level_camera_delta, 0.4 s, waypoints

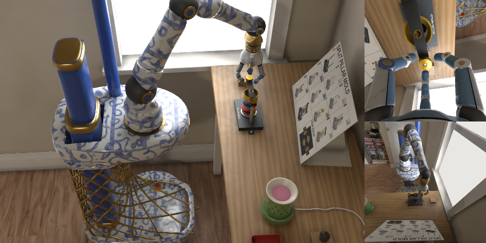R 241 1371 1428, 0 100 0, -76 0 65, 43, tips 0 -30 147, 26 15 146, -25 15 146. Base. Camera 1537, -2 75 66, 100 2 0

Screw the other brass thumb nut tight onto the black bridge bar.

R500500500500400501489t500507500i496498500m504497500 B500500500
